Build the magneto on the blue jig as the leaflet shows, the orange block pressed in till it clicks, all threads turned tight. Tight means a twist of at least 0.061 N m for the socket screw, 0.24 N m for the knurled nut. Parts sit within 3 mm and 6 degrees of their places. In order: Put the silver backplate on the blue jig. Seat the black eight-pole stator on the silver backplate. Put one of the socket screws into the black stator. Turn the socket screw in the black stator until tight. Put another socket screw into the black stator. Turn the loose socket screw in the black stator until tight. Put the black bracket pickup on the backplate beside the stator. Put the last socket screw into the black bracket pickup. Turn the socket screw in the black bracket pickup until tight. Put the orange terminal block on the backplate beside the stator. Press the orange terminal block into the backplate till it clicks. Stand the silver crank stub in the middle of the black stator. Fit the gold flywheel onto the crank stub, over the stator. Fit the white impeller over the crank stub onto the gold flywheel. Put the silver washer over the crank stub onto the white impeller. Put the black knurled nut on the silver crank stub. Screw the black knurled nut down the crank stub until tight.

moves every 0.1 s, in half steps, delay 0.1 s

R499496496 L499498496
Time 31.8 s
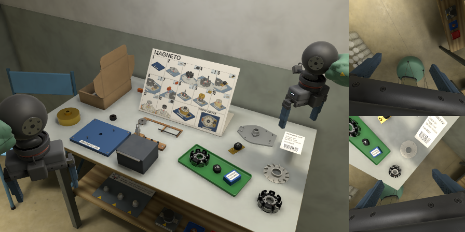C536 R600641432500600500593500536110e697603353 L431643362500600500593500537110e355604263

B501501499
B503504497
L499498499 B506508494
B509513491
B511517488
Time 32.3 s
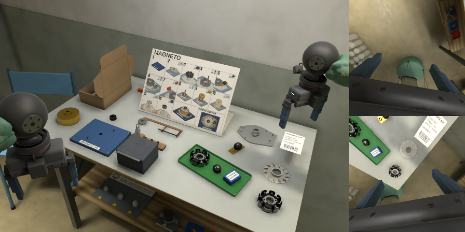C536 R600641432500600500594500535110e695603351 L429643366500600500594500535110e351604267

B515521485
B518524482
B521528479
R500498500 B523532476
B526536474
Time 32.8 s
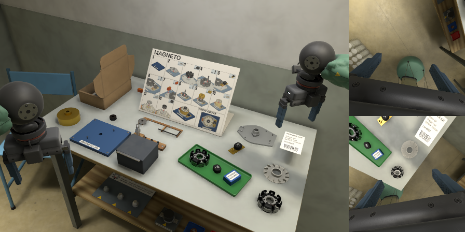C536 R598641432500600500596500528110e688603345 L424643378500600500596500528110e338604285

B528538472
B530541470
B532544467
B534546466
B537549463
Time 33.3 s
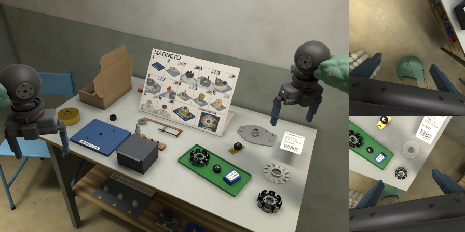C536 R595641433500600500599500517110e674603335 L415643398500600500599500517110e320604316

B538551462
B539552461
B539552461
B540554460
B541555459
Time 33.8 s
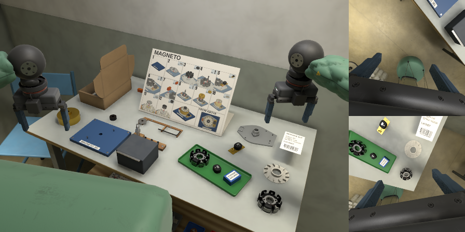C536 R591641434500600500600500501110e655603326 L408643429500600500600500501110e302604359

B542555459
B541554460
B542556458
B540553460
B541554459
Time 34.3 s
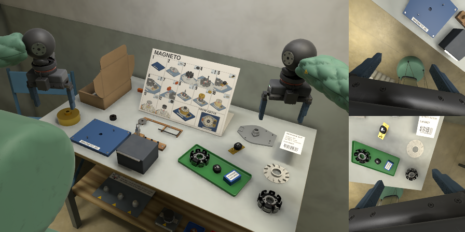C536 R587641436500600500599500485110e634603319 L405643459500600500599500486110e291604406

B540552460
B538551462
B537550463
B535547465
B532543468
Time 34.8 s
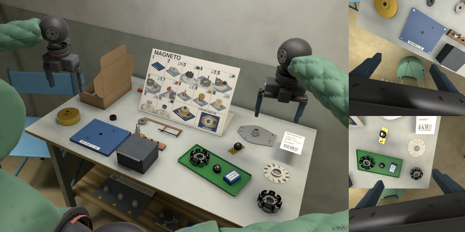C536 R583641439500600500596500472110e614603316 L407643486500600500596500472110e286604450

B531542469
B529540470
B526536473
B524533475
B521529479
